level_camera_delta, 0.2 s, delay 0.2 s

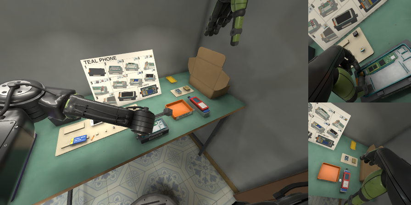R 185 65 352, 0 100 0, -17 0 99, 96, tips 15 -12 123, 21 106 124, 4 106 125, -13 107 122, -28 104 102. L -65 447 303, 0 100 4, 44 3 -90, 7, tips 18 -30 107, 18 -60 108, 7 -45 65, -10 -42 57, -22 -41 52. Base. Head -10 42. Camera 484, 0 67 74, 100 0 0

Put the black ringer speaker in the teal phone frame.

R500500500500500500500 L500486500500500500499t500499499i500497500m500501507r500501504l500501504 B500500500
